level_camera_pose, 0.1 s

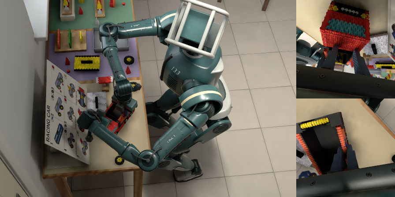R -62 1584 915, 1 100 0, 85 0 -53, 8. L -148 1568 868, 31 82 48, -85 0 53, 34. Base. Camera 1673, 3 85 53, 100 -3 0
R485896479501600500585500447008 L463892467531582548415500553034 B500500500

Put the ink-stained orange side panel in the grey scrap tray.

R484889479501600500585499447005 L463894467531582547415501553034
